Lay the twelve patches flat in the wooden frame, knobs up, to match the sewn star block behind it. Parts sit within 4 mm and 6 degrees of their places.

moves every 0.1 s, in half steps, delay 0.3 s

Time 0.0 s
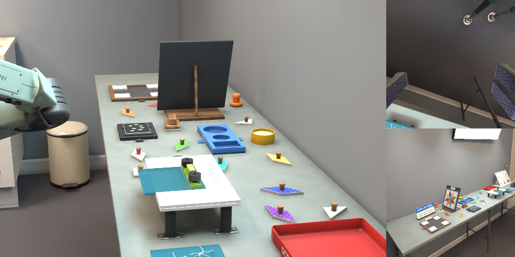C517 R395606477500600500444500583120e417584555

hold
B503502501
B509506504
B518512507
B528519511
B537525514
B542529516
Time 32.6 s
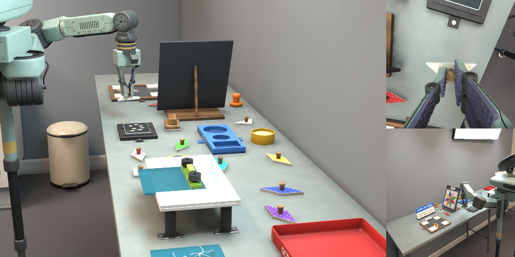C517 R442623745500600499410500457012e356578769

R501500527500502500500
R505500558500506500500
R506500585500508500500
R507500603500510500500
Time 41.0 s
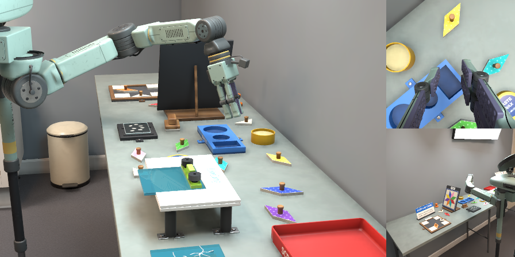C517 R532616657530594482452499412034e445576724

R571544458498486492500
R551552473500490493500
R531548489501494496500
R514536497499496497500
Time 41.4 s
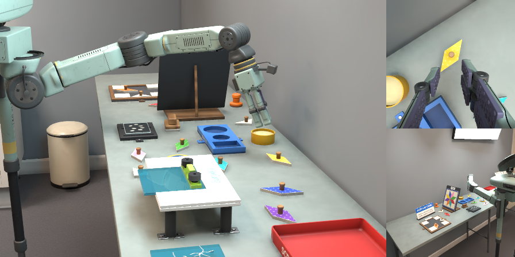C517 R551619645536592484462499408034e454580702

R505520503
hold
hold
hold
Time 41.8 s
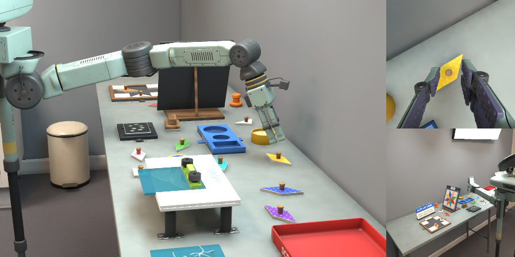C517 R558629640539591485467499406034e457586695

hold
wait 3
R501526503
R501548503
R501552503
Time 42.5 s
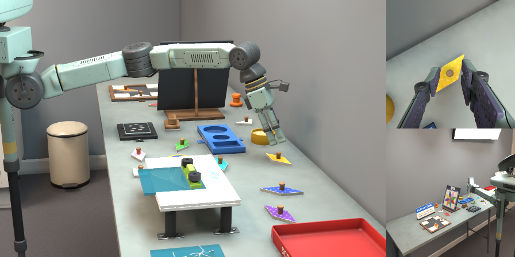C517 R559630641540591486467499406034e457586695

R500534500500500500466
R500518500
R500510500
hold
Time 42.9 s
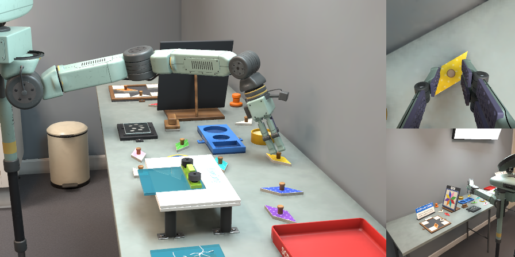C517 R559637641540591486467499405034e458589697

hold
hold
hold
hold
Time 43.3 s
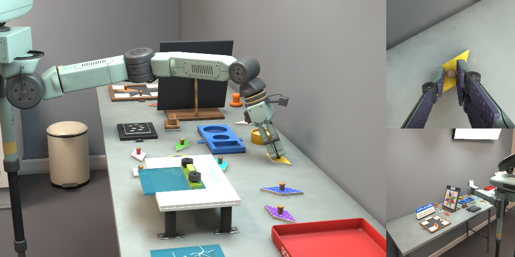C517 R559640641540591486467499405014e458591698

hold
R497472501
R495442504
R484418513500494500500
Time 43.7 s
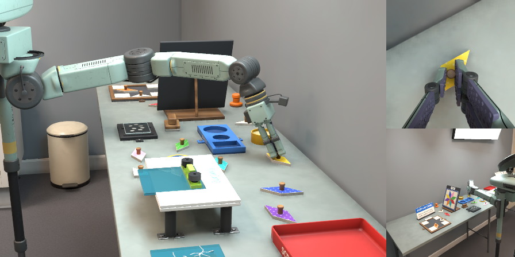C517 R559640641540591486467499405012e458591698

R475406524500486500500
R461412541500478500500
R448428554500470500500
R432448563502466501500e462458576
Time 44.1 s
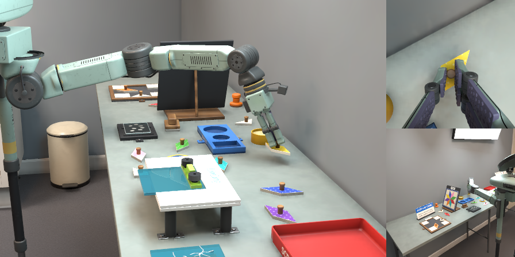C517 R557629642540590486469499405012e456585698

R422462568501466503500e464478581
R417480568501468503500e467502584
R414492570501468503500e463504583
R415498568499468502500e460510579
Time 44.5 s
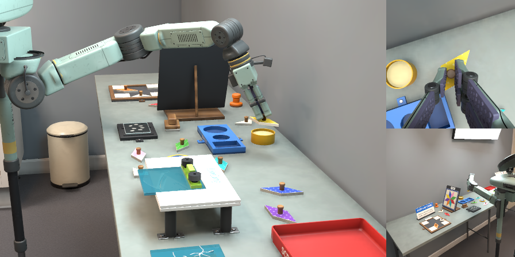C517 R546613653543590495489500401012e450574711

R412500569499468502500e456508574
R411502571501468503500e451500568
R413502567501470503500
R410500568501470503500
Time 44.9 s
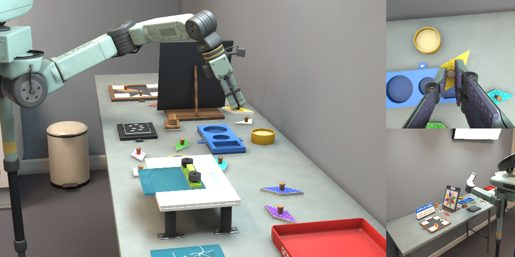C517 R528610667543590505512499401012e441574729

R412502569501472503500
R415502568501472503500
R415502568501472503500
R414500570499472502500
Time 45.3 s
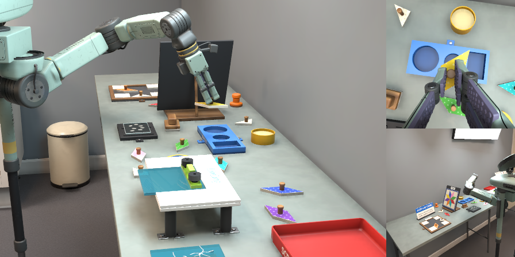C517 R509610682541590514534499406012e429573743

R414500570499472502500
R415502571499472502500
R415502576501472503500e421508541
R418500578501474503500e410498535
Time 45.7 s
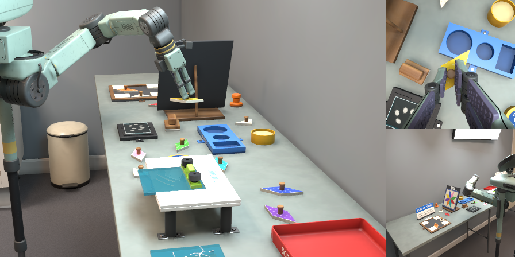C517 R490610696537590522552499415012e414571754

R423500578501474503500e402492529
R425500582499474502500
R430502586499474502500
R434502590499474502500
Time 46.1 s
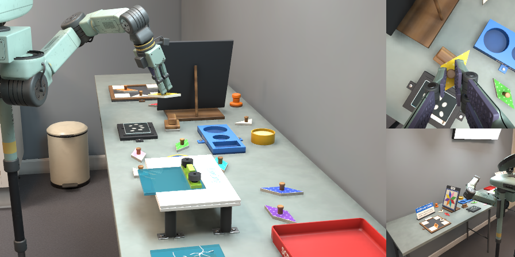C517 R472610712532590529568499427012e396571763

R438500591502474501500
R441500598502472501500e402502500
R447500599500472500500e401492490
R455500602500474500500e416500490
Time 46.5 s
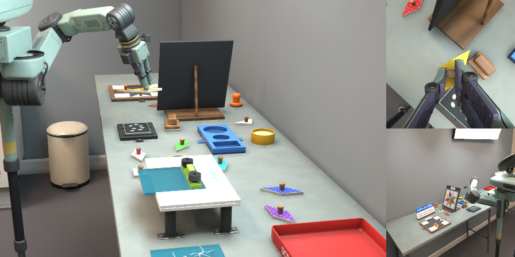C517 R457610730526591534580499441012e374573768

R462500602502476501500
R467500605502474501500
R472500608500472500500
R479500608500472500500
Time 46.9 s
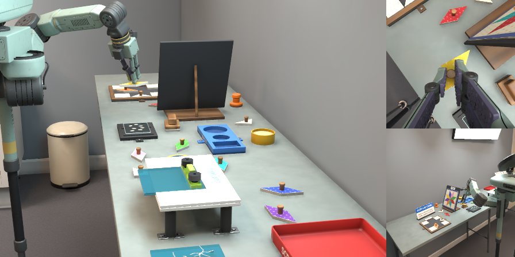C517 R445610751519591538591499458012e355574767

R486500610502474501500
R493498610503474499500
R497498610503472499500
R501500608503472499500
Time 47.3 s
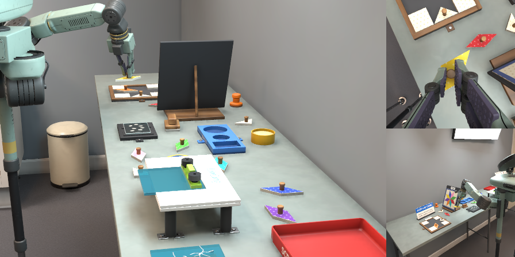C517 R439610773510591540597499476012e346577766

R506500611503472499500
R512500610503472499500
R514500610503472499500
R518504607503472499500
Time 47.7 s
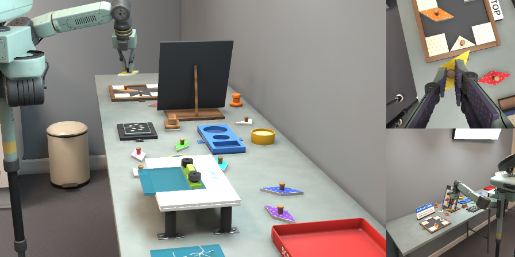C517 R437610797502591542600500496012e349577766

R522510605503474499500
R527520606503474499500
R527532601503474499500
R527550587503474499500
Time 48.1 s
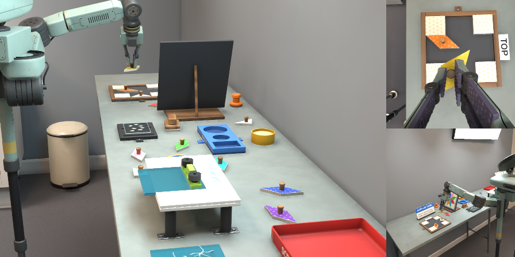C517 R439611820493591541598500517012e360577768

R524564573503476499500
R520574554503484499500
R515570531503492499500
R509556515
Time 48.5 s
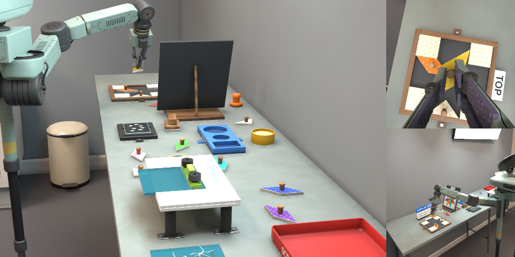C517 R443617842485591538593500537012e379581770

R509540504
R504520501
hold
hold
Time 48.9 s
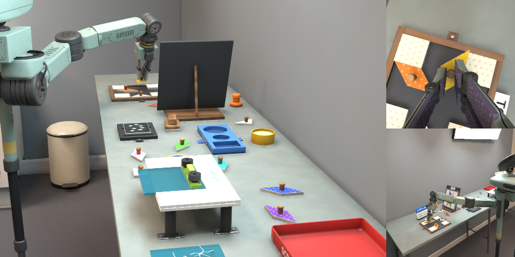C517 R446632850481591538589500545012e388588770

R501500498
hold
R500502500
R498506499
R498512499
R500516500
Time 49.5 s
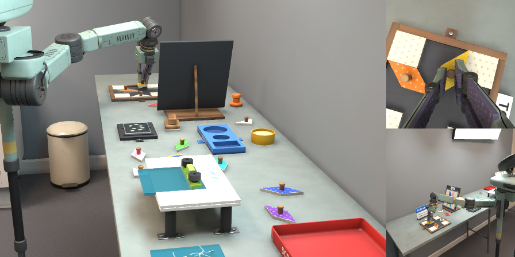C517 R446634850482591538590499544012e387590771

R502514501
R502512501
hold
R499502502
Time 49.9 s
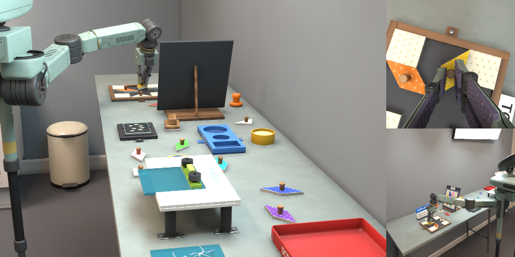C517 R446637850482591538590499544012e387591771

hold
R500500500
hold
hold
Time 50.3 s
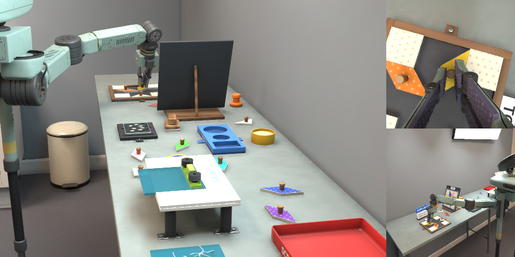C517 R446638850482591538590499544012e387592771

R500500500500500500510
R500500500500500500506
hold
hold
R500496500
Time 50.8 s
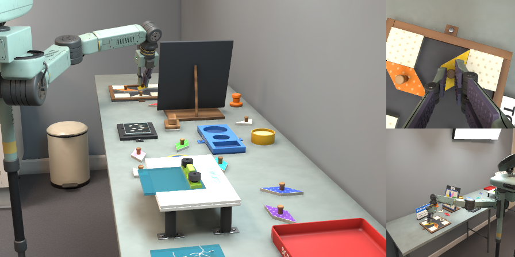C517 R446638850482591538590499544014e387592771

R499474497
R497446493
R491420480
R486410462500502500516
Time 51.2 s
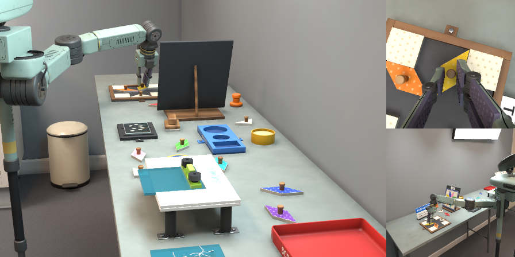C517 R446638850482591538590500544018e387591771

R480418439500504500500
R473442420500506500500e428468501
R472468403499506502500e421484501
R474488397499506502500e425492498
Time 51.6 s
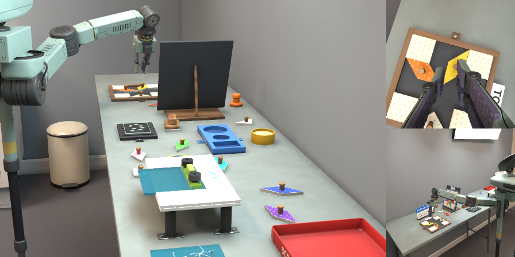C517 R444621844482590539590499543021e384583770

R476498394497506501500e434490495
R479502393497506501500e444492494
R486502390497506501500
R488502390497506501500e463478488
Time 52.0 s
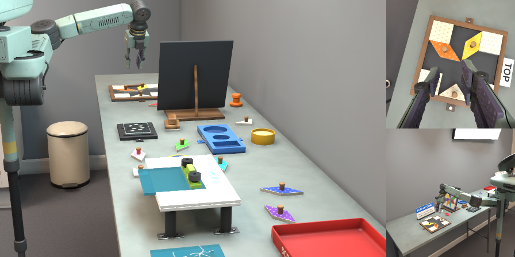C517 R439614823484590540592499539034e367579770

R493502390497508501500e472462481
R497502388497508501500
R504502388497508501500
R509502387497508501500e514506504
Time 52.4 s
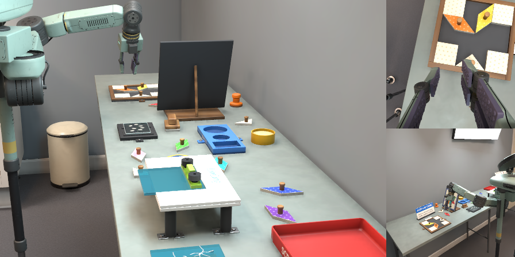C517 R436614800486590541594499534034e356576768

R515502386497508501500
R519502391497508501500
R526500395497508501500e549490501
R531500394497510501500e566500505
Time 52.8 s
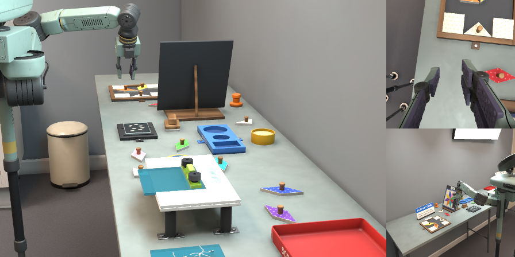C517 R437615776489590542596499528034e355572766

R538502394497510501500e577494500
R545502398498510499500e588500498
R551502400500510500500e596498491
R554502406499510502500e602502486
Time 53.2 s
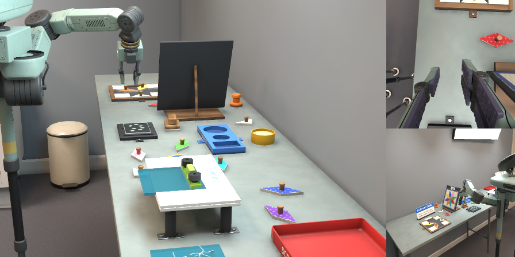C517 R443614754491590542598500521034e365570766

R562500409497510501500
R567500415498512499500e593478463
R573500421500512500500
R580500425498512499500
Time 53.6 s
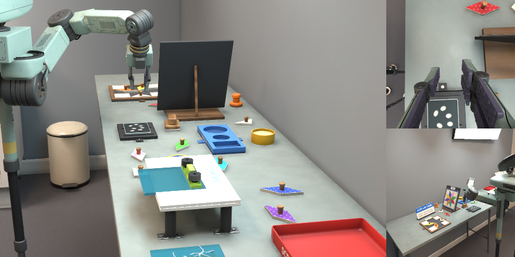C517 R455615733494590543599500513034e386569764

R587502433498512499500
R593502441499512497500
R599500450499512497500
R602500461498514499500
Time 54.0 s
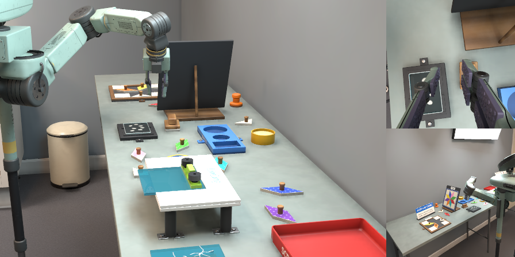C517 R471615716498590543600500505034e407565755

R606500473498514499500
R610500486501514498500
R610500503501514498500
R611500517499514497500
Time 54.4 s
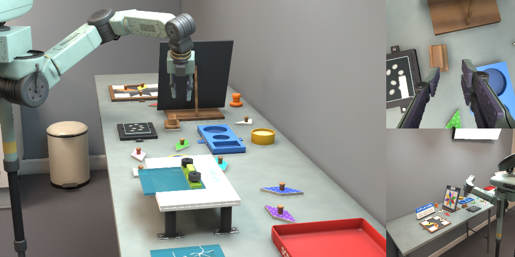C517 R492615706501591542600501496034e424566744

R605502533499514497500
R602502545502514497500
R596500558502516497500
R591502569499516497500
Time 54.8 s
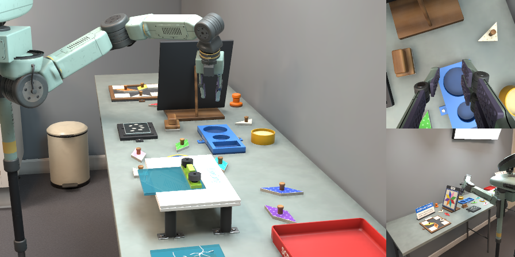C517 R516615707505591542599501487034e437569732

R581516577499516497500
R570534579502516497500
R551550562502514497500
R530560541501512498500
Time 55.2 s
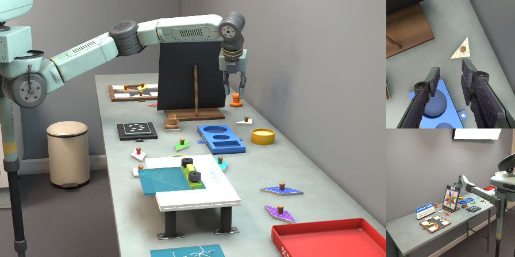C517 R535615719509591540597500477034e444573723

R515554524
R507538512
R502520504
hold
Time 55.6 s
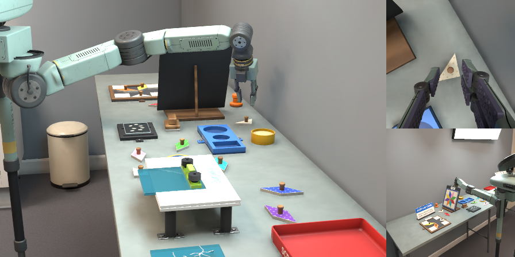C517 R545626730513591540595500468034e448581721

hold
hold
R498524499500496500500
R498548499500490500500
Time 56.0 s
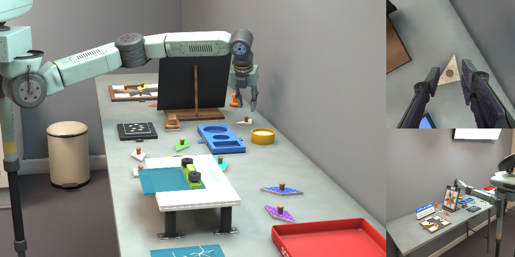C517 R545630730514591540595500467034e448583722

R497552501500492500500
R500538500500496500466
R500518500
R498508499
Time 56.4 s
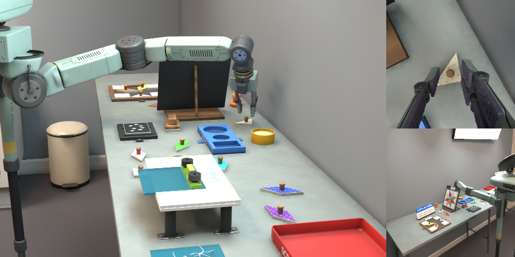C517 R545636730512591541596500472034e449586723

hold
R500500500
hold
hold
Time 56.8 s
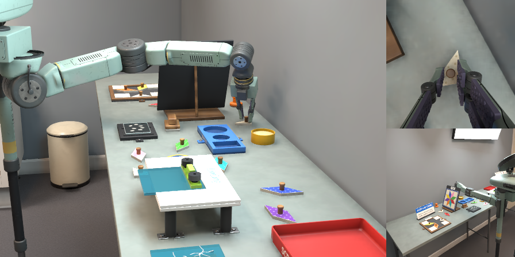C517 R545640730512590541596500472016e449588723

hold
hold
R501474498
R499444494
